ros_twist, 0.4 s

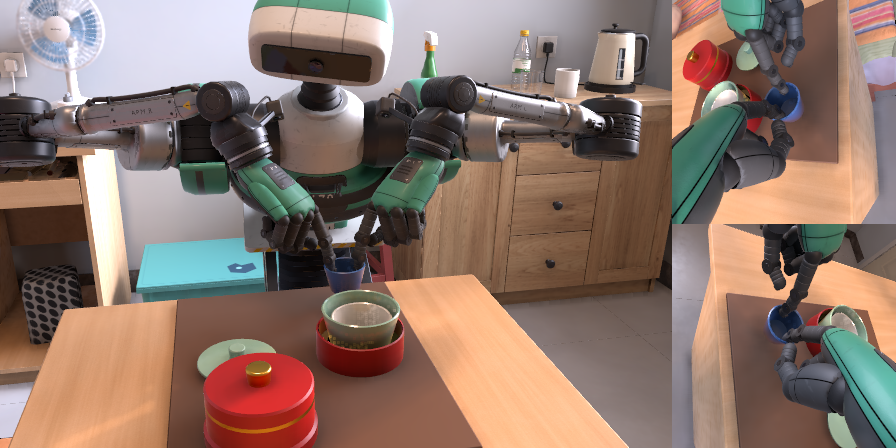R 462 -88 833, -9 -13 -99, 56 81 -16, 0, tips 33 79 94, 30 113 120, 5 40 64, -10 37 58, -22 37 54. L 461 73 834, -9 13 -99, -57 81 15, 0, tips 33 -78 95, 29 -112 120, 5 -40 64, -10 -37 59, -22 -37 54. Base. Camera 1281 -131 1194, -92 13 -36, 14 99 0

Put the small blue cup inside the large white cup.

right_twist: {linear: {x: 0.003, y: 0.002, z: 0.054}, angular: {x: 0.00, y: 0.00, z: 0.00}}
right_gripper: {position: 0.000}
right_thumb: {thumb_x: 0.000, thumb_y: 0.000, thumb_z: 0.000}
right_index: {index_x: -0.003, index_y: -0.003, index_z: 0.000}
right_middle: {middle_x: 0.000, middle_y: 0.000, middle_z: 0.000}
right_ring: {ring_x: 0.000, ring_y: 0.000, ring_z: 0.000}
right_little: {little_x: 0.000, little_y: 0.000, little_z: 0.000}
left_twist: {linear: {x: 0.000, y: -0.003, z: 0.053}, angular: {x: -0.01, y: 0.00, z: 0.00}}
left_gripper: {position: 0.000}
left_thumb: {thumb_x: 0.000, thumb_y: 0.000, thumb_z: 0.000}
left_index: {index_x: 0.000, index_y: 0.005, index_z: 0.001}
left_middle: {middle_x: 0.000, middle_y: 0.000, middle_z: 0.000}
left_ring: {ring_x: 0.000, ring_y: 0.000, ring_z: 0.000}
left_little: {little_x: 0.000, little_y: 0.000, little_z: 0.000}
cmd_vel: {linear: {x: 0.000, y: 0.000}, angular: {z: 0.000}}
